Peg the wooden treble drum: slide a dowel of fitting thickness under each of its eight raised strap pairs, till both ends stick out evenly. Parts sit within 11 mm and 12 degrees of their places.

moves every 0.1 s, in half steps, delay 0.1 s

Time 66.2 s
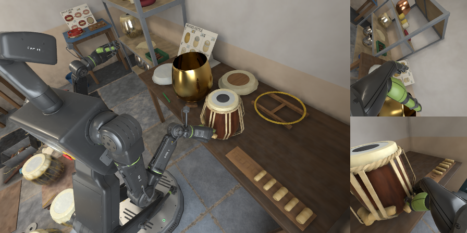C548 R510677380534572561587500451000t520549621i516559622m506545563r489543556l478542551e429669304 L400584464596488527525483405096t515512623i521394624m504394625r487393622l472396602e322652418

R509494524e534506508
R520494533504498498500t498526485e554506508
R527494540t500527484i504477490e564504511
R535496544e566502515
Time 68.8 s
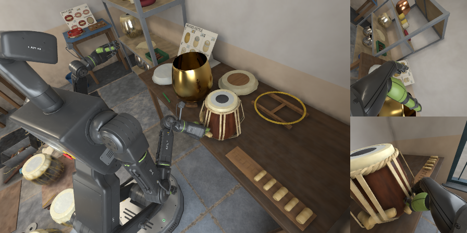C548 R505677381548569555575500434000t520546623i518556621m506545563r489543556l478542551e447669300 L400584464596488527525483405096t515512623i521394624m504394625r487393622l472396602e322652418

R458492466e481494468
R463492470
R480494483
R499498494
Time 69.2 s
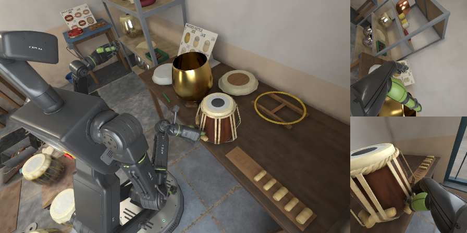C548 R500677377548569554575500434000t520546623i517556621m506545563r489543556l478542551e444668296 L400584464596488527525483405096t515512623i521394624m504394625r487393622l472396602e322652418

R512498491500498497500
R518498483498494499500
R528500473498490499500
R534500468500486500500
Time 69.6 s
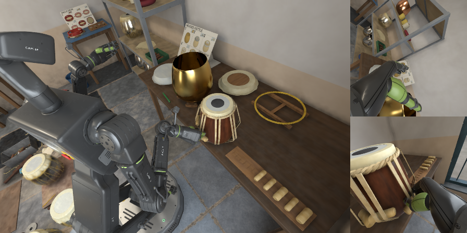C548 R501677375544570556579500438000t520545623i517554621m506545563r489543556l478542551e447666292 L399585464596488527525483405096t515512623i521394624m504394625r487393622l472396602e322652418

R534500468500484500500t501532481i503481491
R531500478498488499500t501533481e531472458
R529502494498494499500e526488485
R530504513e519504512
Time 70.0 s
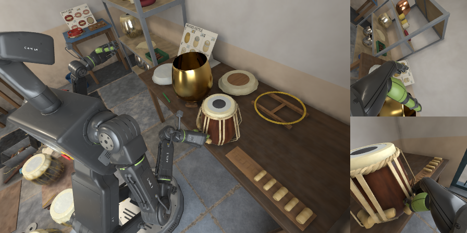C548 R505677372538571560585500447000t519544623i518553621m506545563r489543556l478542551e452661283 L399584463596488527525483405096t515512623i521394624m504394625r487393622l472396602e322652418

R535504526i503480490e520512530
R543506540
R551506548
R550506550
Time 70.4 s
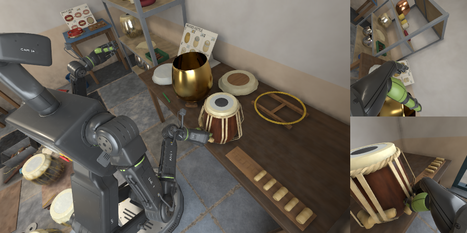C548 R510677376538571560585500447000t518544623i518552620m506545563r489543556l478542551e456663289 L399584463596488527525483405096t515512623i521394624m504394625r487393622l472396602e322652418

R547504548t502533481i503482492
R545504546e528510543
R544504545e529506542
R545504544e527506540
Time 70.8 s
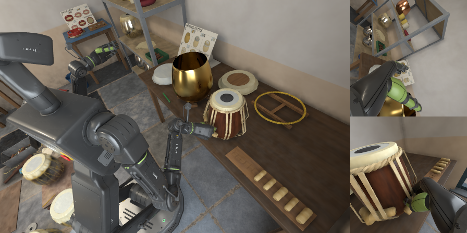C548 R516677384538571560584500446000t519544623i517552619m506545563r489543556l478542551e461665297 L399584463596488527525483405096t515512623i521394624m504394625r487393622l472396602e322652418

R543504540
R536504532501500498500
R519502514
R506502499
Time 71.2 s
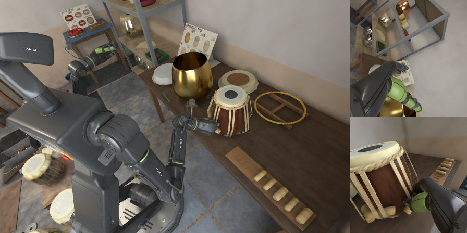C548 R520677388539570560584500446000t519544623i517551620m506545563r489543556l478542551e463666302 L399584463596488527525483405096t515512623i521394624m504394625r487393622l472396602e322652418

R504502495
hold
hold
hold
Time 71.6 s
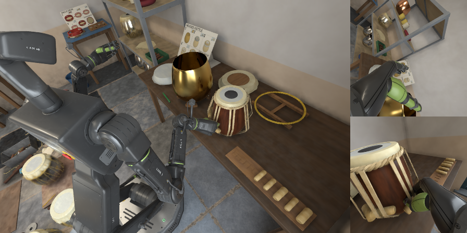C548 R520677388538570560585500447000t519544623i517552620m506545563r489543556l478542551e462666301 L399584464596488527525483405096t515512623i521394624m504394625r487393622l472396602e322652418

hold
R487496480501520498500
R470490463502536497500
R458490456502530497500i504480490e457512500
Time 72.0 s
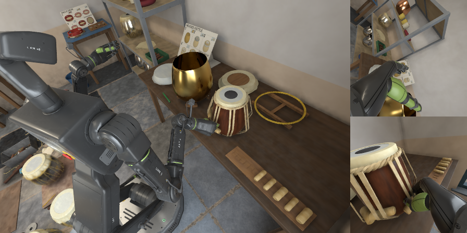C548 R518677386545569556578500437000t519545623i517555621m506545563r489543556l478542551e458668304 L400585464596489527525483405096t515512623i521394624m504394625r487393622l472396602e322652418

R450490453
R450490453
R451490456i504478490
R453490460501504498500
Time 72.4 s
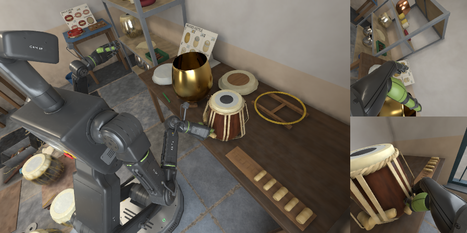C548 R510677378548569554575500434000t519545623i517555621m506545563r489543556l478542551e452667298 L400584463596488527525483405096t515512623i521394624m504394625r487393622l472396602e322652418

R453490462
R456490465e477492470
R464492471
R482494484
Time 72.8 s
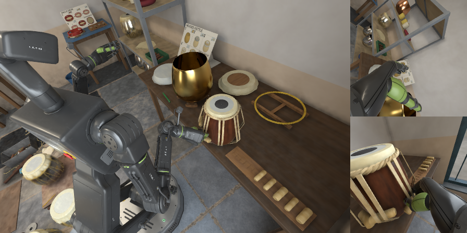C548 R503677373548569554575500434000t519545623i517555621m506545563r489543556l478542551e448666292 L400584464596489527525483405096t515512623i521394624m504394625r487393622l472396602e322652418

R499498494
R508498489501500498500
R514498481498494499500
R523498472498490499500
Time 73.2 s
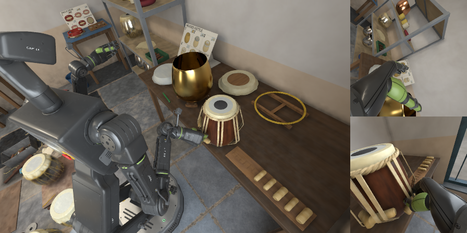C548 R504677372546569555577500436000t519545623i517554621m506545563r489543556l478542551e449665290 L399584464596488527525483405096t515512623i521394624m504394625r487393622l472396602e322652418

R531498468500486500500
R533498470500484500500i504481491e532462444
R530498477498486499500e531466456
R528502496e521486486
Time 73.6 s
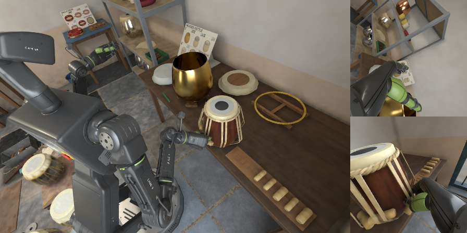C548 R507677368539570560584500446000t519544623i517553620m506545563r489543556l478542551e454658279 L399584463596488527525483405096t515512623i521394624m504394625r487393622l472396602e322652418

R529504512e516504512
R535504526501502498500i504481491e521512528
R544504538
R551504548
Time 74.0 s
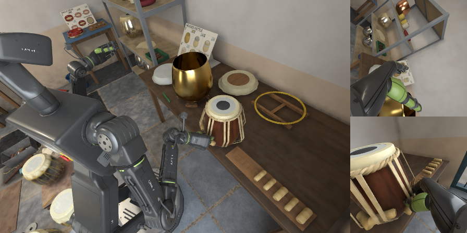C548 R510677370538571560584500446000t517544623i517552620m506545563r489543556l478542551e458659282 L398584462596488527525483404096t515512623i521394624m504394625r487393622l472396602e322652418

R550504550
R547504548
R545504544e529510542
R545504544
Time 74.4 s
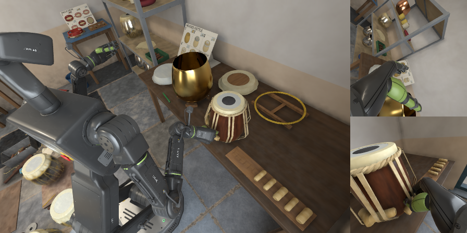C548 R517677378539570560584500446000t518543623i517551619m506545563r489543556l478542551e462662291 L399584463596488527525483405096t515512623i521394624m504394625r487393622l472396602e322652418

R545504544
R542504541
R535504534
R521504516
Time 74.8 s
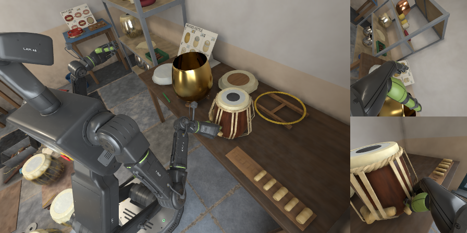C548 R522677384539570560584500445000t518543623i518551619m506545563r489543556l478542551e465663297 L399584463596488527525483405096t515512623i521394624m504394625r487393622l472396602e322652418

R508502499
R506502495
hold
hold
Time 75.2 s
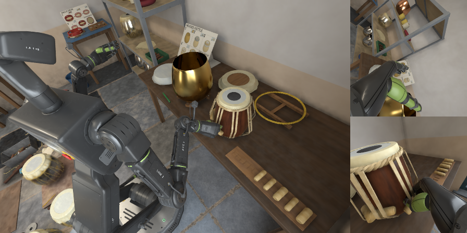C548 R522677384539570560584500446000t518543623i517551619m506545563r489543556l478542551e465663297 L399584464596488527525483405096t515512623i521394624m504394625r487393622l472396602e322652418

hold
hold
R505502496500504500500t501526487i502487494
R505500494500506500500t500509496i501495498
R505498494501510498500t499499500i498501500
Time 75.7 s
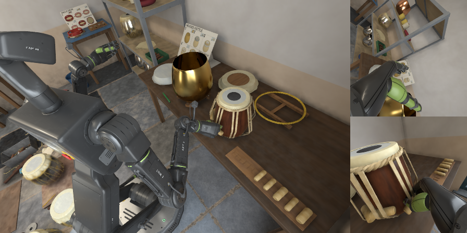C548 R522678383539571559583500445000t520543624i522551620m506545563r489543556l478542551e464664297 L399584464596488527525483405096t515512623i521394624m504394625r487393622l472396602e322652418

R504494495502514497500t497498500i495504501e496506512
R496496489502514497500t499497500i498505501
R493496490501514498500t498483500i498519504m500500502r500500503l501498502
R493496490501514498500t496481499i497525504m500499507r500499504l501497503
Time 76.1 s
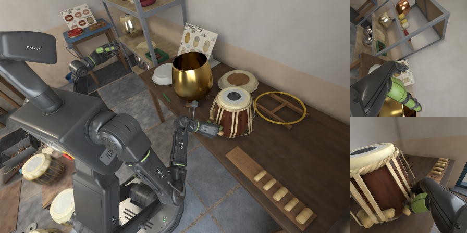C548 R522677382545569557578500438000t519536625i517556621m506545563r489543556l478542551e462665300 L400584464596488527525483405096t515512623i521394624m504394625r487393622l472396602e322652418

R493496492501510498500t496483499i498517504m500499505r500498507l500499504
R490496493t498495500i499502501m500500506r500499504l500499503
R487494488500502500500t499501500i500495500m500500505r500500504
R481492476m500500505r500500502l501500502
